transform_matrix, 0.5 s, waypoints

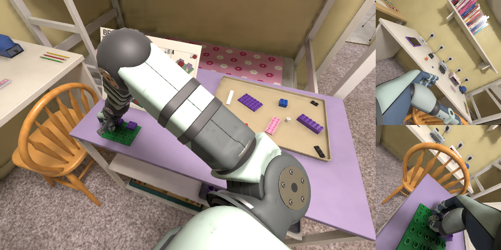R 606 -147 23, 0 5 -100, 99 15 1, 9, tips 13 28 104, 20 49 105, 5 49 105, -9 36 47. L 500 261 257, 78 -62 9, -61 -73 31, 81, tips 13 10 103, 18 -89 104, 3 -89 105, -11 -90 102. Base. Head -47 53. Camera 102 -53 590, 40 -44 -80, -74 -68 0
right matrix: -0.149 0.989 -0.002 0.606 0.988 0.149 0.050 -0.147 0.050 0.006 -0.999 0.023; gripper: 0.009; thumb: 0.013 0.028 0.104; index: 0.020 0.049 0.105; middle: 0.005 0.049 0.105; ring: -0.009 0.036 0.047
left matrix: 0.130 -0.611 0.781 0.500 0.297 -0.727 -0.619 0.261 0.946 0.313 0.087 0.257; gripper: 0.081; thumb: 0.013 0.010 0.103; index: 0.018 -0.089 0.104; middle: 0.003 -0.089 0.105; ring: -0.011 -0.090 0.102
base: 0.000 0.000 0.000
head: -0.827 0.928

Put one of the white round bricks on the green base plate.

right matrix: -0.148 0.989 -0.006 0.606 0.988 0.148 0.050 -0.147 0.050 0.002 -0.999 0.023; gripper: 0.011; thumb: 0.013 0.027 0.104; index: 0.020 0.050 0.105; middle: 0.005 0.050 0.105
left matrix: 0.129 -0.611 0.781 0.501 0.296 -0.728 -0.619 0.261 0.946 0.311 0.087 0.256
head: -0.825 0.928
